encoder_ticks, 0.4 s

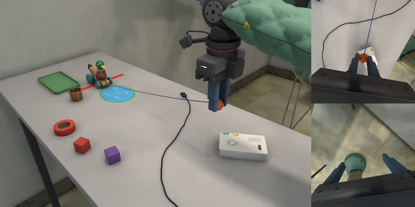R joints 89 65 -58 126 -71 115 -114, 552 -325 1037, 0 0 -100, 0 -100 0, 110. L joints 88 76 -72 119 97 -104 -4, 618 450 933, 0 0 -100, -75 -67 0, 24. Torso joints 463. Camera 740 968 1239, 4 -86 -50, -100 -1 -6
3061,2787,1389,3487,1242,3353,746,110,3052,2912,1226,3403,3152,869,1999,24,463

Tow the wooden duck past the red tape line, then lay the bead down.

3061,2787,1388,3486,1241,3353,746,110,3042,2985,1238,3427,3162,869,1952,0,463
